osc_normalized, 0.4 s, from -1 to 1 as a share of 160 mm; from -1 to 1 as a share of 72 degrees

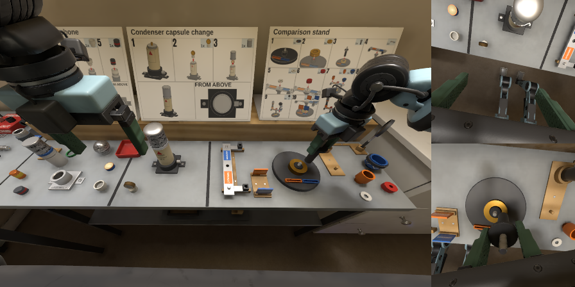R 496 -301 133, 1 0 -100, 32 -95 0, 41. L 383 200 262, 0 0 -100, 0 -100 0, 110. Base. Head 1 49. Camera 218 2 464, 66 1 -75, 2 -100 0

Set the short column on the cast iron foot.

[-0.005, 0.097, -0.025, -0.003, 0.000, 0.052, 0.44, 0.000, 0.000, 0.000, 0.000, 0.000, 0.000, -1.00, 0.000, 0.000, 0.000, 0.000, 0.000]
